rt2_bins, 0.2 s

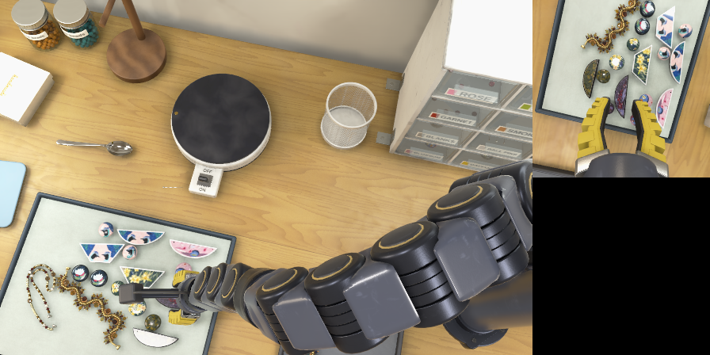R 189 419 59, 24 35 -91, 81 -59 -1, 32. Camera 59 346 865, 26 -16 -95, -53 -85 0

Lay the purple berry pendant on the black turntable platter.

0 132 133 112 128 128 128 166
